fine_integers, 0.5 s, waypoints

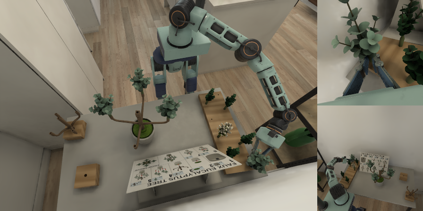R 720 190 55, 57 -65 -51, -75 -66 0, 11. Base. Camera 756 -263 843, -51 8 -86, 21 98 -3
72001,19018,5527,22006,-9993,12600,1148,0,0,0

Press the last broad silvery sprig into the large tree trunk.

70781,16567,18135,21127,-11093,12145,41,-21,9,-1
